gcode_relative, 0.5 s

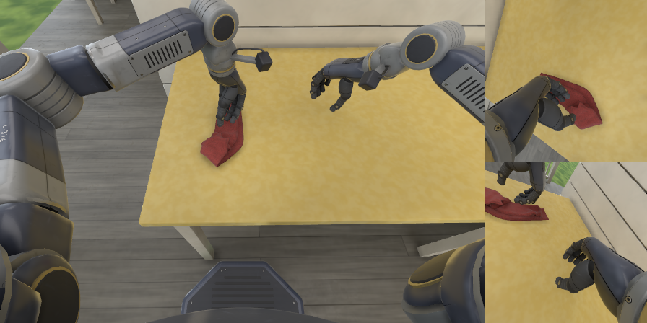R 544 -215 903, 5 5 -100, 76 65 7, 43, tips 15 18 125, 21 76 125, 4 76 126, -12 77 121, -28 78 109. L 498 41 880, -43 28 -86, -73 46 51, 36, tips 15 -22 124, 21 -72 125, 4 -72 125, -13 -73 121, -27 -75 110. Base. Head 0 58. Camera 103 -1 1310, 53 0 -85, 0 -100 0

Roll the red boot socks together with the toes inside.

T1 G91 G1 X0.0 Y0.0 Z0.0 A0.0 B0.0 C0.0 S43.8
T2 G91 G1 X-9.3 Y6.0 Z3.1 A-10.0 B-16.0 C3.7 S42.7
T2 M100 (thumb) -0.2 2.2 0.0
T2 M100 (index) 0.1 -2.9 0.0
T2 M100 (middle) 0.0 -2.7 0.0
T2 M100 (ring) 0.0 -3.0 0.0
T2 M100 (little) 0.0 -1.3 0.0
